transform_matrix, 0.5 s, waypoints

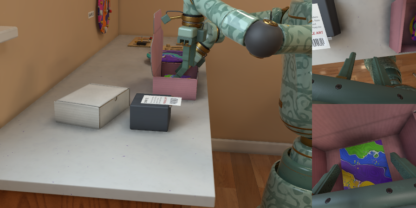R 557 -5 910, 60 -3 -80, -4 -100 1, 110. L 513 234 1010, 4 -6 -100, -33 -94 4, 36. Base. Camera 490 1456 1285, 9 -94 -32, -99 -11 3
right matrix: 0.798 -0.035 0.602 0.557 -0.024 -0.999 -0.026 -0.005 0.602 0.007 -0.798 0.910; gripper: 0.110
left matrix: 0.944 -0.326 0.042 0.513 -0.323 -0.944 -0.061 0.234 0.059 0.044 -0.997 1.010; gripper: 0.036
base: 0.000 0.000 0.000

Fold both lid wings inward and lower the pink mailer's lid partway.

right matrix: 0.791 0.299 0.534 0.554 0.275 -0.953 0.126 -0.068 0.546 0.047 -0.836 0.998; gripper: 0.065
left matrix: 0.534 -0.844 0.054 0.569 -0.817 -0.532 -0.222 0.216 0.216 0.075 -0.974 1.065
